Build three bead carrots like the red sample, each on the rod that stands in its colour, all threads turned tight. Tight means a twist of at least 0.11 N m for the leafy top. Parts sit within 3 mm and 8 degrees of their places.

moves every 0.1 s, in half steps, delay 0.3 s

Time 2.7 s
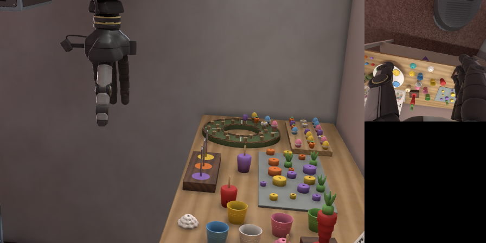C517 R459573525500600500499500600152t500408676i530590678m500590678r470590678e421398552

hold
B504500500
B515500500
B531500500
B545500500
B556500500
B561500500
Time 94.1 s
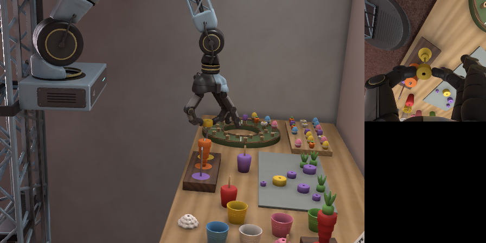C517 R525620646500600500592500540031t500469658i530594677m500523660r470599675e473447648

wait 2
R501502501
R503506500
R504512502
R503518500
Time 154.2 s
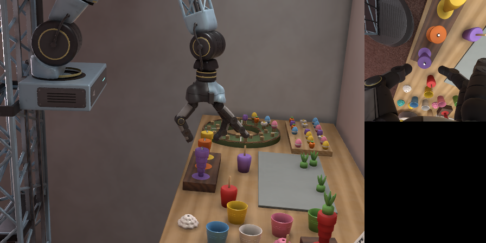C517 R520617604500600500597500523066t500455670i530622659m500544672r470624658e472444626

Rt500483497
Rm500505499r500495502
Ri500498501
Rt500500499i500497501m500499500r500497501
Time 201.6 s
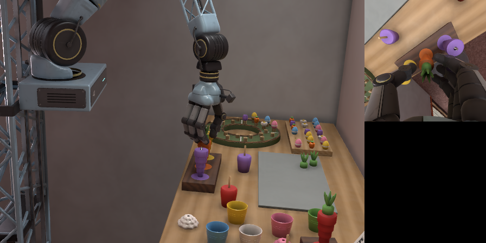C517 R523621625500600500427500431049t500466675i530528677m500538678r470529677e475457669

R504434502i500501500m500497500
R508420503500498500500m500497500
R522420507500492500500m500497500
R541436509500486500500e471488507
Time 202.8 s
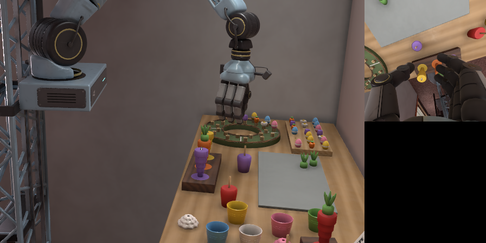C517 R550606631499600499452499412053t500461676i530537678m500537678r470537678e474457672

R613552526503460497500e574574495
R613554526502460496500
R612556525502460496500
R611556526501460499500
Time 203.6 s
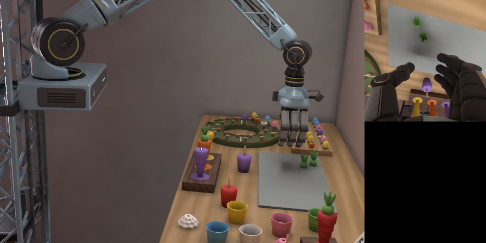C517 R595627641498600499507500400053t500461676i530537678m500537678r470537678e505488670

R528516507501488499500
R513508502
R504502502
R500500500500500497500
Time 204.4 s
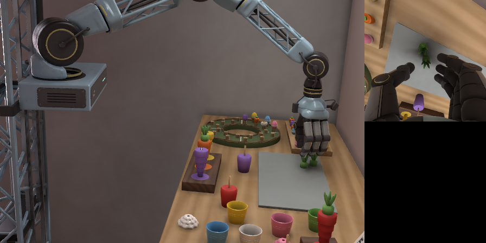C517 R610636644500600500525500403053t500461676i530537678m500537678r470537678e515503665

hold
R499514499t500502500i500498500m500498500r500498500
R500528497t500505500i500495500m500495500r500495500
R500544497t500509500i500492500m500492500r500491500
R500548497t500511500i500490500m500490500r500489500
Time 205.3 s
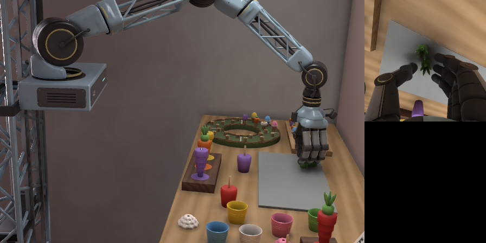C517 R610644644500600500525500403035t500470676i530528678m500528678r470527678e517508665

Rt500503500i500496500m500496500r500496500e500502500
Rt500503500
Rt500500501i500500501m500501500r500501500
Rt500504498i500500499m500499499r500500499
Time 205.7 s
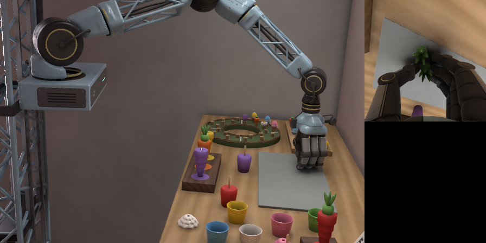C517 R610649644500600500525500403025t500476676i530523678m500524678r470523678e519511665

Rt500508497i500498499m500496499r500498499
Rt500511496i500496498m500494498r500495499
Rt500509497m500493498r500496499
Ri500497499m500491497r500496499
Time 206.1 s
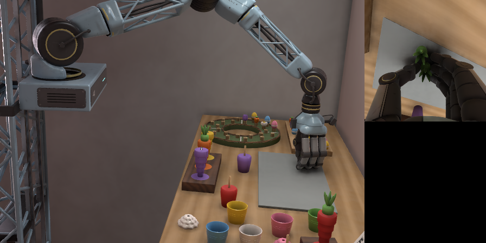C517 R610649644500600500525500403023t500477676i530521678m500523678r470521677e519511665

Rt500507498i500497500m500489497
R500498500i500498500
R499494499500496500500
R493486495500488500500t500507498i500499500r500499500
R485476492500476500500m500488497
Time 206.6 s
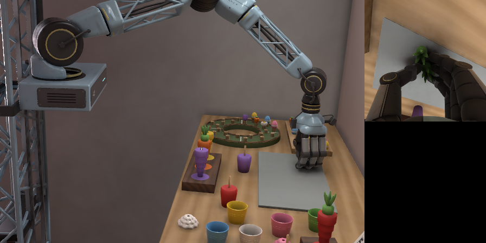C517 R610649644500600500525500403021t500481675i530516676m500525678r470515676e519511665

R472466490501458499500
R460460485500440500500
R451458479500424500500
R447460478500414500500
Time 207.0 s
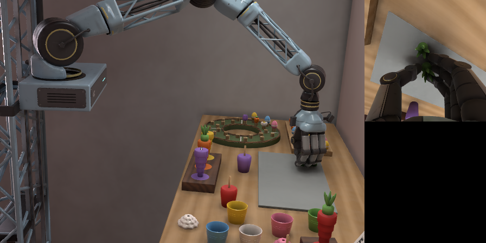C517 R608646643500600500532500405021t500481675i530515676m500525678r470515676e518508664

R442462475501408501500t500506498
R437462476500404503500e471428453
R436462474499404501500
R436464474500404500500
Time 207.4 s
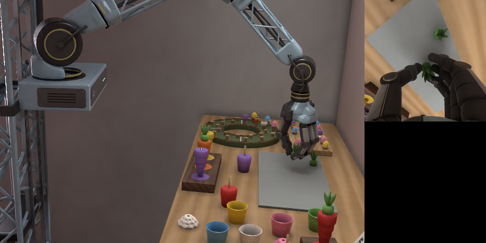C517 R598637639501600500579499439020t500481675i530515676m500524679r470514676e513493657

R438466473500402500500t500505498
R439466472501402501500m500489497
R436466474500402503500t500505499
R436466474499404501500
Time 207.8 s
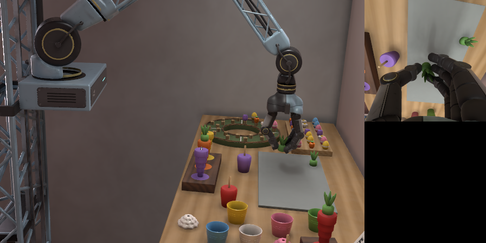C517 R585630634501600500600499502021t500480675i530515676m500524679r470514676e506478646

R435466473500404500500
R436468472501402501500
R438468470500402503500i500501500m500491497e456458440
R438470473499404501500t500505499i500501501m500492498r500501501e454460447
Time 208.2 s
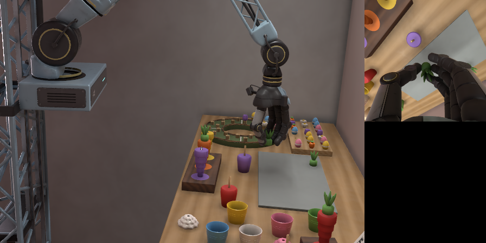C517 R572623628501600500575499566021t500479676i530515676m500524679r470514676e499466633

R436470474500404500500e452460444
R433470472501402501500t500504499i500501501r500501501
R435472470501402501500t500503499i500501500m500493498r500501500
R435474473499404501500t500502499i500502500m500494498r500502500
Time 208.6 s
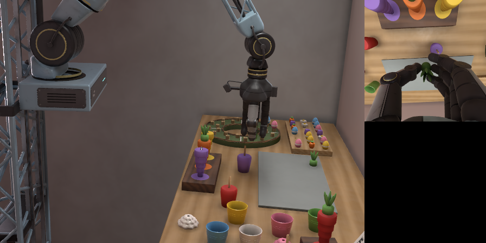C517 R560618623501600500525500597021t500479676i530515677m500524679r470515676e489457621

R435474473500404500500t500501499
R433476472500402500500m500495499r500502501
R432480470501402501500t500503499m500494498r500500501
R432484470500404503500t500507498i500499500m500493498r500499500
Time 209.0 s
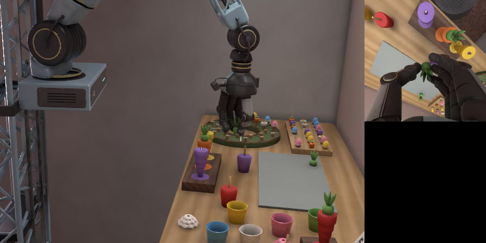C517 R547612618501600500457500590022t500479676i530517677m500524679r470516677e478450609

R433492472499406501500t500509497i500497499m500492497r500497499
R436500472500408500500
R442514475501418501500t500506498i500499500m500492498e473496465
R451526479501432501500m500492498e489504470
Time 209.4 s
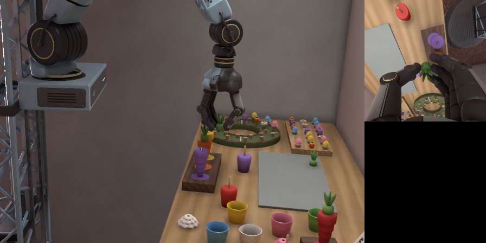C517 R531608611500600500406500535021t500478676i530517677m500523679r470517678e467444598

R465532486500452500500t500504499r500501500e503512468
R478530491500470500500t500503499i500501500m500492498e509516462
R487522495m500493498e510516469
R496512498499496501500t500503499e507512478
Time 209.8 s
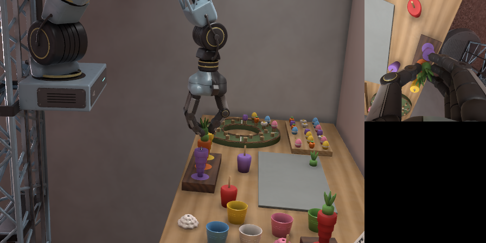C517 R520611607500600500402500481021t500480676i530516677m500524679r470515677e461443591

Rm500492498e503506489
R500500500500500500500
Rt500504499m500491498
hold
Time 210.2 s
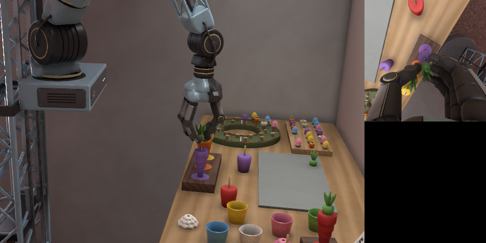C517 R518615606500600500404500472021t500479676i530517677m500524679r470516677e462446585

hold
R502502496m500493497
R503504492m500494498e503506486
R508510488t500504499e507512478
R509516486e511516474
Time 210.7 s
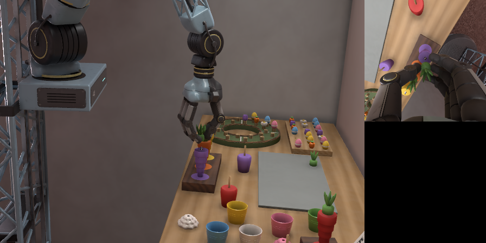C517 R518615606500600500404500472021t500478676i530517677m500523679r470516677e462447584

R508520490e514518477
R503518494e514516479
R500516497e511514482
R501510499e506510486
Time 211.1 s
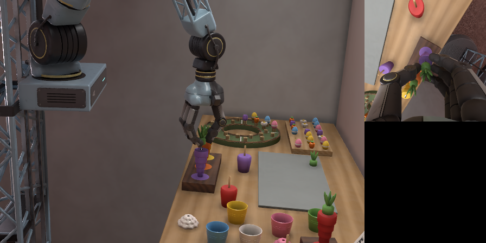C517 R519617603500600500404500472021t500478676i530517677m500523679r470516677e464449580

Re503506492
R501502501t500502499i500501500r500501500
Rm500494498
hold
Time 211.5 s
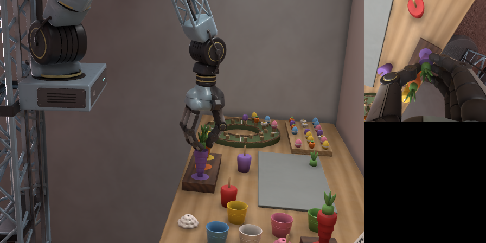C517 R520620603500600500404500472021t500479676i530517677m500524679r470516677e466452576

R500500500500502500500t500503499m500493498
R503502500500510500500t500506498i500498500m500491498r500498500
R503502500500526500500t500507498m500490498
R503502500500560500500
R500502500500592500500m500491498
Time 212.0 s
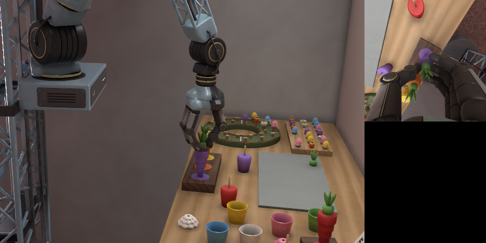C517 R520620603500600500404500472022t500479676i530518677m500524678r470517677e466452576

R499500499500610500500t500503499m500492498
R499500499499614499500t500502499i500501500r500501500
R500502500499614499500t500501499i500502500m500493498r500502500
R500500500500614500500t500501500i500502501
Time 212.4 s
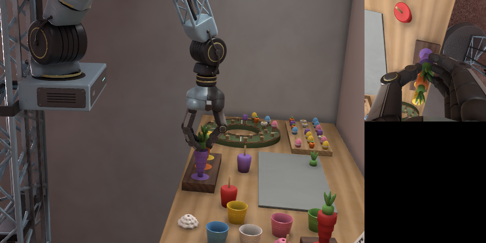C517 R520620603500600500400500500021t500480676i530516677m500524679r470515677e467450581

R500500500500614500500
R499500499500614500500t500504499i500499500m500491498r500499500
R500500500500614500500t500505498
R500500500500614500500m500492498
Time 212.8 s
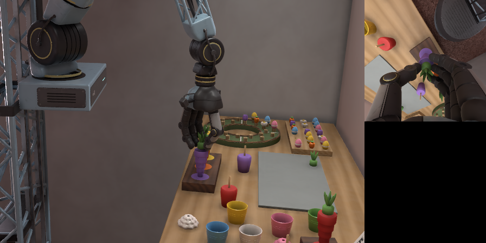C517 R519620603500600500438500578022t500479676i530517677m500524679r470517677e469447592

R500500500500612500500t500504499m500493498
R500500500499612501500t500503499i500501500r500501500
R500500500500612500500
R501500501500614500500t500503499
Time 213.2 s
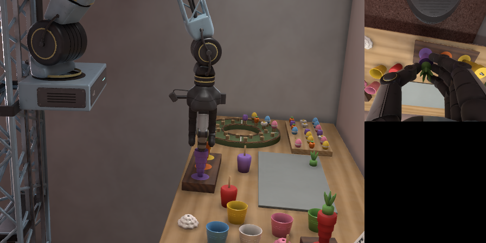C517 R519620603500600500513500599021t500479676i530517677m500524679r470516677e470446601

R500500500500614500500
R501500501500612500500t500505499i500499500m500492498
R501500501500612500500r500499500
R501500501500612500500t500506498e510504556
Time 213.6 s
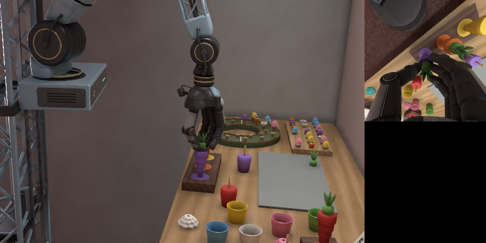C517 R519620603501600500573499568021t500479676i530517677m500523679r470517677e472445610

R501502501500612500500m500493498
R501502501499612501500t500504498m500494498
R501500501500612500500t500504499i500501500r500501500
R501502501500612500500t500503499m500495498
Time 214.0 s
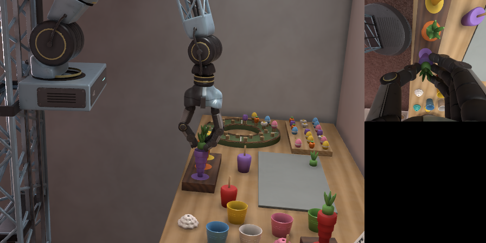C517 R519620603501600500600499495021t500478676i530517677m500523679r470516677e474445620

R501500501500612500500t500504499m500494498
R503500500501612501500t500505498m500493498
R503502500500612500500t500506498i500499500r500499500
R503502500499612501500t500506498m500492498
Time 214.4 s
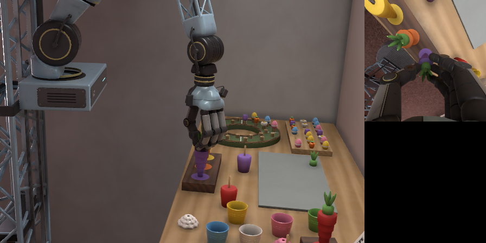C517 R519620604501600500559500419022t500478676i530517677m500523679r470516677e476447630

R503500500499610501500t500507498
R503500500500608500500t500506498
R503500497500606500500m500492498
R501502499500606500500t500503499m500493498
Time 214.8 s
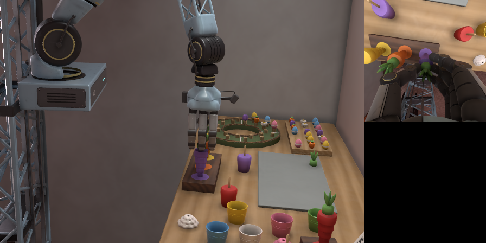C517 R519620604500600500483500401021t500478676i530517677m500523679r470516677e478450641

R501502499499604501500i500501500r500501500e513530564
R500500497500604500500t500502499m500493498
R501502499500602500500
R500502497500600500500
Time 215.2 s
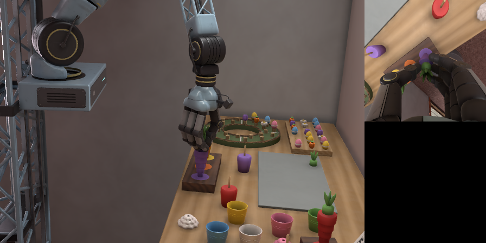C517 R520620604500600500426500433021t500479676i530516677m500524679r470516677e480454652

R500500497499596501500t500504499i500499500m500491497r500499500
R499500499500596500500t500505499m500490497e512536554
R499502499500598500500
R499502499500596500500m500492498
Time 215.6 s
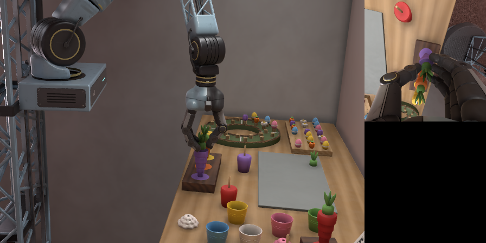C517 R520620603500600500400500508022t500479676i530517677m500524679r470517677e483459663

R499500499500594500500t500504499
R499500499500570500500t500503499i500501500m500493498r500501500
R500502500500534500500t500502499m500494498
Ri500502500
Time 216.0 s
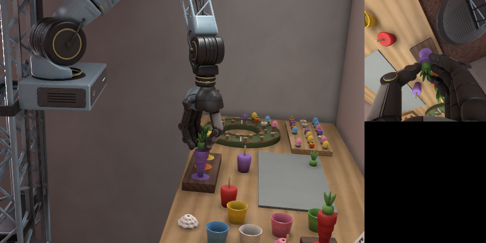C517 R520620603500600500423500563021t500479676i530516677m500524679r470516677e485466674

R500500500500500500500t500501500r500501501
Rt500502499
Rt500504499i500499500m500492498r500499500
R501502499501498501500t500502499i500499500m500496499r500499499
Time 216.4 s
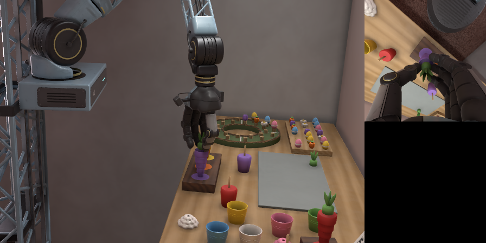C517 R519620603501600500453500588022t500479676i530517677m500524679r470517677e485469677

R501500499501494501500t500501500i500499500m500501500
R500498500500482500500t500499500i500501500r500501500
R499494501500466500500i500502500m500501500r500502500
R497490500500448500500t500498500i500503500r500503500
R497484500500430500500t500498500i500503500m500502500r500503500e480468475
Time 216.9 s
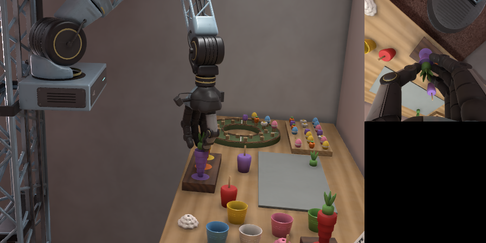C517 R520620603500600500452500588022t500479676i530517677m500525679r470516677e486469677

R499484501500416500500t500494499i500506500m500505499r500507500
R497490503500406500500t500492500i500508501m500506500r500509501
R500496500500402500500t500494500m500503500
R500498500500402500500r500505501
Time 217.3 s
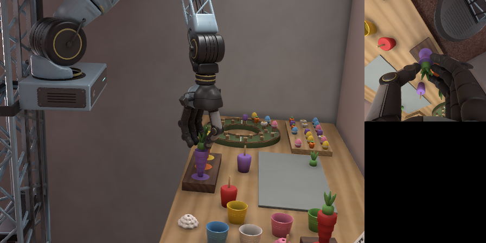C517 R519618603500600500425500566026t500477676i530520677m500526679r470519677e483465673

R500498500501402499500i500502500m500498499
R500498500501400499500
R501498499500398500500e490474450
R500500500500394500500
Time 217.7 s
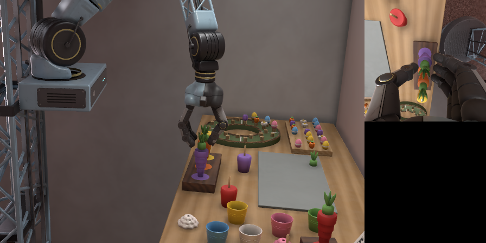C517 R519617603500600500400500505037t500470676i530527678m500530679r470527678e480457663

R500500503500392500500
R500500500501392499500
R501498499501392499500
R500500500500390500500
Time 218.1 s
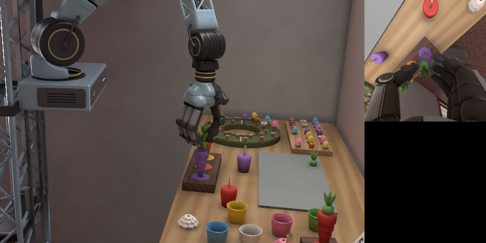C517 R519617603500600500422500437035t500470676i530528678m500529678r470528678e477452652

R500498500500388500500
R500500500500386500500
R500498500501386499500
R500500500501386499500e491490454
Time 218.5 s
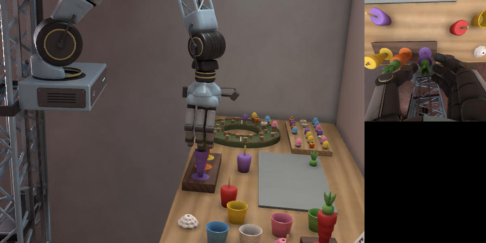C517 R519617603500600500478500402035t500470676i530528678m500529678r470528678e475447641

R499500499500388500500
R500500500500388500500
R500498500500386500500
R499498499500386500500
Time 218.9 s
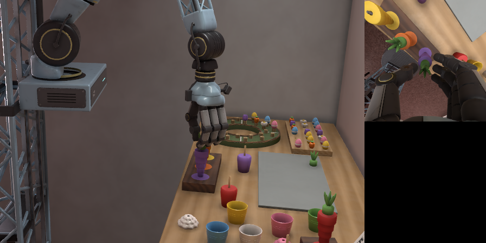C517 R519617603501600500564500423035t500470676i530528678m500529678r470528678e473445630

R499500501500386500500
R500500500501386501500
R499500499501386501500
R500500497500386500500
